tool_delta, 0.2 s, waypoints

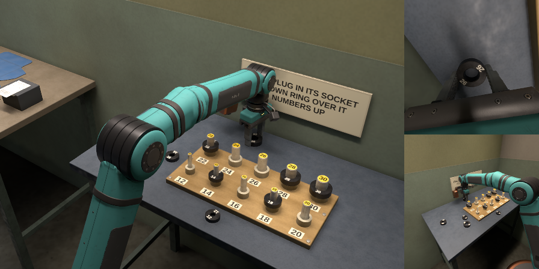R 175 833 1155, 0 100 0, -69 0 -72, 54. Camera 830, 0 58 82, 100 0 0

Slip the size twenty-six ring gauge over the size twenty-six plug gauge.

R511511473500499503495
